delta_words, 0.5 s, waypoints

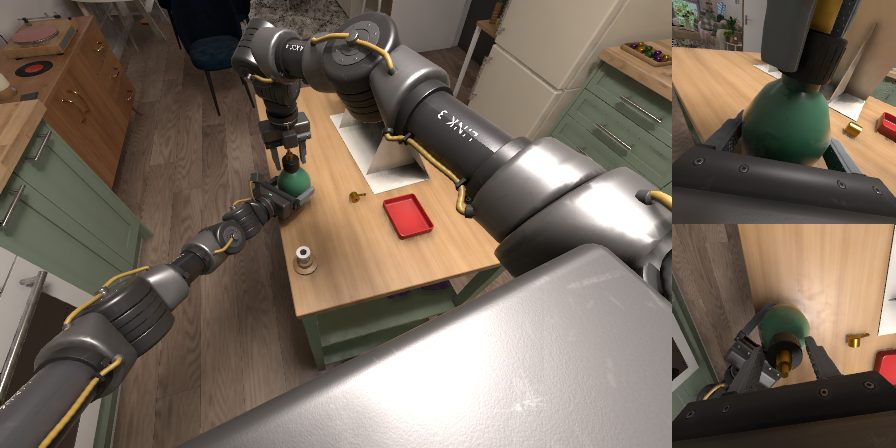R -119 513 563, -1 100 0, 92 0 38, 57. L -114 606 570, 54 22 82, 84 0 -55, 92. Base. Head -24 55. Camera 652, 0 82 58, 100 0 0

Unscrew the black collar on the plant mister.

R right 2 down 2 near 1 cw 62 L right 1 tipaway 0 close 10 B500500500
